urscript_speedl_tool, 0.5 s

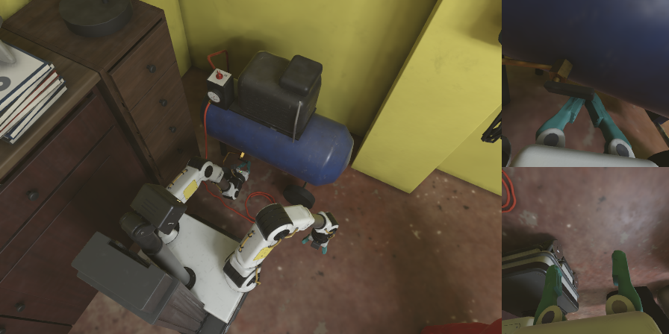R 259 1351 371, -9 99 -15, 88 0 -48, 72. L -16 1530 849, 42 10 90, 91 -11 -41, 0. Camera 1722, 0 88 48, 100 0 0

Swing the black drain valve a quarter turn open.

speedl(in_tool([0.000, 0.000, 0.000, 0.00, 0.00, 0.00]), a=5) # right
rq_move(0) # right
speedl(in_tool([0.050, -0.012, -0.028, 0.00, 0.00, 0.00]), a=5) # left
rq_move(255) # left
